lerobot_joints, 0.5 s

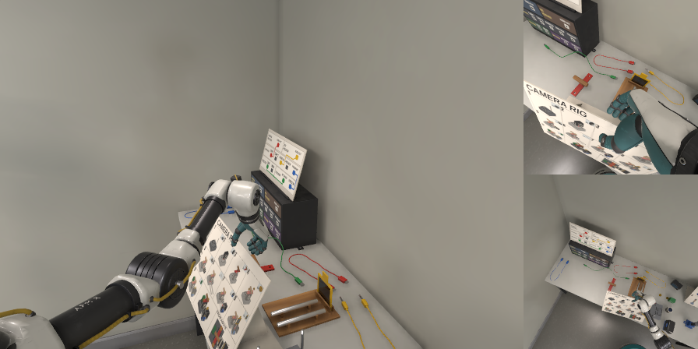R joints 70 4 39 5 -84 53, 711 -240 276, 2 53 -85, 67 -64 -38, 42, tips 15 18 124, 21 75 125, 4 75 125, -12 76 122, -28 78 109. Torso joints 457. Base. Camera -139 -572 824, 90 28 -33, 29 -96 -2
{"j1.pos": 69.7, "j2.pos": 3.7, "j3.pos": 39.0, "j4.pos": 4.5, "j5.pos": -84.3, "j6.pos": 52.7, "grip.pos": 43, "thumb_x.pos": 15.1, "thumb_y.pos": 18.4, "thumb_z.pos": 124.3, "index_x.pos": 20.7, "index_y.pos": 75.0, "index_z.pos": 125.2, "middle_x.pos": 4.4, "middle_y.pos": 75.2, "middle_z.pos": 125.4, "ring_x.pos": -12.4, "ring_y.pos": 75.9, "ring_z.pos": 121.6, "little_x.pos": -28.0, "little_y.pos": 77.5, "little_z.pos": 108.8, "t1.pos": 457.2, "forward.pos": 0.0, "left.pos": 0.0, "turn_left.pos": 0.0}

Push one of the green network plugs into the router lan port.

{"j1.pos": 72.4, "j2.pos": 5.5, "j3.pos": 39.5, "j4.pos": 5.1, "j5.pos": -87.1, "j6.pos": 48.8, "grip.pos": 32, "thumb_x.pos": 15.7, "thumb_y.pos": 28.0, "thumb_z.pos": 123.4, "index_x.pos": 20.7, "index_y.pos": 69.2, "index_z.pos": 124.8, "middle_x.pos": 4.4, "middle_y.pos": 70.3, "middle_z.pos": 124.9, "ring_x.pos": -12.5, "ring_y.pos": 70.9, "ring_z.pos": 121.6, "little_x.pos": -28.0, "little_y.pos": 72.5, "little_z.pos": 108.8, "t1.pos": 457.3, "forward.pos": -0.2, "left.pos": 0.0, "turn_left.pos": 0.0}
